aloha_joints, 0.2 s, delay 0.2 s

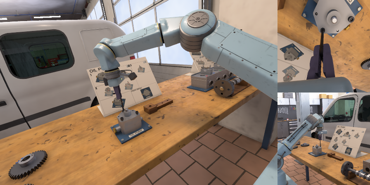R joints -3 53 53 62 -72 102 -32, 625 271 153, -2 -3 -100, -76 65 0, 5. Torso joints 479. Base. Camera 109 434 351, 83 -43 -35, -50 -85 -16
[-0.055, 0.919, 0.929, 1.077, -1.252, 1.772, -0.562, 0.07, 0.479, 0.000, 0.000, 0.000]

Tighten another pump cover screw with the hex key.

[-0.049, 0.923, 0.959, 1.072, -1.285, 1.800, -0.729, 0.00, 0.480, 0.000, 0.000, 0.000]
